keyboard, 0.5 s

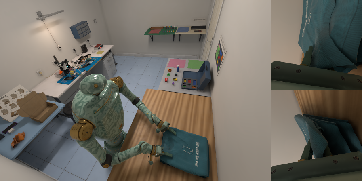R 112 1022 364, 88 44 -18, -42 89 17, 23. L 181 1021 537, 75 44 -49, -41 89 17, 24. Base. Camera 1884, -9 67 74, 99 14 0

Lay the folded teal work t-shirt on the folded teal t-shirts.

R> a4 r7 s1 j1 z10 L> a3 r6 w4 z8
